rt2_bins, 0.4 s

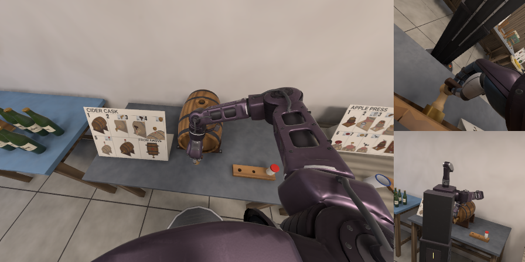R 379 -54 175, 14 1 -99, -95 28 -13, 8, tips 12 27 104, 20 48 105, 5 48 105, -9 36 47, -18 35 43. Base. Camera 124 -13 733, 58 -9 -81, -15 -99 0

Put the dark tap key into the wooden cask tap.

0 128 128 122 128 128 128 255 128 128 128 128 128 128 128 128 128 128 128 128 128 128 128 128 128 128
